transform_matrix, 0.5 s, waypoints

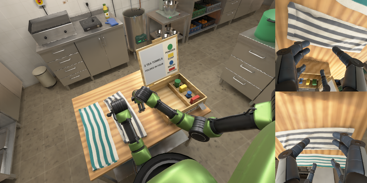R 604 75 161, 9 6 -99, -100 -1 -9, 60, tips 0 -40 145, 12 38 146, -12 38 146. L 603 196 161, 8 -13 -99, 98 20 6, 60, tips 0 39 145, 12 -38 146, -12 -38 147. Base. Camera 97 249 952, 61 -22 -76, -46 -88 -11
right matrix: 0.013 -0.996 0.086 0.604 -0.998 -0.008 0.060 0.075 -0.059 -0.086 -0.995 0.161; gripper: 0.060; thumb: 0.000 -0.040 0.145; index: 0.012 0.038 0.146; middle: -0.012 0.038 0.146
left matrix: -0.194 0.978 0.083 0.603 0.971 0.203 -0.126 0.196 -0.140 0.057 -0.989 0.161; gripper: 0.060; thumb: 0.000 0.039 0.145; index: 0.012 -0.038 0.146; middle: -0.012 -0.038 0.147
base: 0.000 0.000 0.000

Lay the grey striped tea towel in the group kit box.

right matrix: 0.021 -1.000 0.004 0.694 -0.998 -0.020 0.066 0.128 -0.066 -0.005 -0.998 0.078; gripper: 0.061; thumb: 0.000 -0.039 0.145; index: 0.012 0.039 0.147
left matrix: -0.282 0.959 0.005 0.691 0.949 0.280 -0.148 0.248 -0.143 -0.037 -0.989 0.079; middle: -0.012 -0.038 0.146
